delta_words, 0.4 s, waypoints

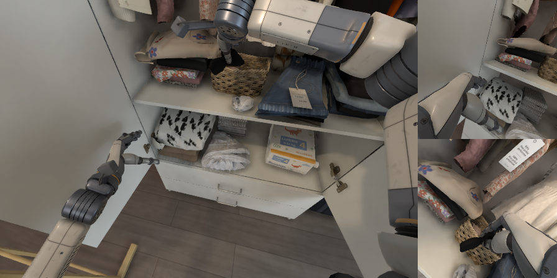R 54 206 496, 15 92 37, -2 -37 93, 0, tips 11 40 125, 24 52 126, 6 55 127, -10 42 56, -22 41 51. L -199 413 322, 57 53 63, 60 27 -76, 96, tips 15 12 123, 21 -106 124, 4 -106 125, -13 -107 122, -28 -104 102. Camera 1231, 0 76 65, 100 0 0

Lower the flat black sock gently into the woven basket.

R right 38 up 1 away 62 tipaway 6 cw 1 tipright 6t509543476i495479489m499476485r499501499l501499500 L right 0
